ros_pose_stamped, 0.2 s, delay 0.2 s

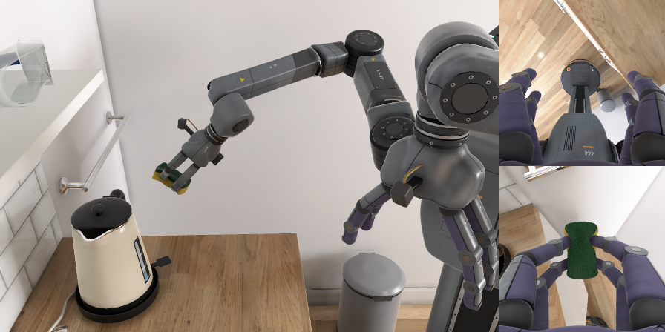R 345 -724 1020, 35 -57 -75, -89 -45 -8, 29, tips 22 -25 175, 22 23 175, -22 25 176, -22 -26 176. L 453 -8 1239, 0 0 -100, 0 -100 0, 151, tips 22 88 176, 22 -88 176, -22 -88 176, -22 88 176. Camera 935 163 1647, -61 -62 -50, -70 71 -2
right_pose: {position: {x: 0.3446, y: -0.7241, z: 1.0201}, orientation: {x: 0.788, y: -0.502, z: 0.320, w: 0.155}}
right_gripper: {position: 0.0288}
right_thumb: {thumb_x: 0.0219, thumb_y: -0.0250, thumb_z: 0.1753}
right_index: {index_x: 0.0221, index_y: 0.0231, index_z: 0.1754}
right_middle: {middle_x: -0.0221, middle_y: 0.0251, middle_z: 0.1758}
right_ring: {ring_x: -0.0221, ring_y: -0.0257, ring_z: 0.1756}
left_pose: {position: {x: 0.4528, y: -0.0084, z: 1.2386}, orientation: {x: -1.000, y: -0.001, z: 0.000, w: 0.000}}
left_gripper: {position: 0.1513}
left_thumb: {thumb_x: 0.0221, thumb_y: 0.0876, thumb_z: 0.1759}
left_index: {index_x: 0.0221, index_y: -0.0876, index_z: 0.1759}
left_middle: {middle_x: -0.0221, middle_y: -0.0876, middle_z: 0.1759}
left_ring: {ring_x: -0.0221, ring_y: 0.0877, ring_z: 0.1759}

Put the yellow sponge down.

right_pose: {position: {x: 0.3718, y: -0.6276, z: 1.0235}, orientation: {x: 0.783, y: -0.567, z: 0.224, w: 0.122}}
right_gripper: {position: 0.0138}
right_thumb: {thumb_x: 0.0220, thumb_y: -0.0188, thumb_z: 0.1731}
right_index: {index_x: 0.0221, index_y: 0.0126, index_z: 0.1724}
right_middle: {middle_x: -0.0221, middle_y: 0.0140, middle_z: 0.1724}
right_ring: {ring_x: -0.0221, ring_y: -0.0145, ring_z: 0.1722}
left_pose: {position: {x: 0.4526, y: -0.0086, z: 1.2388}, orientation: {x: -1.000, y: -0.001, z: 0.000, w: 0.000}}
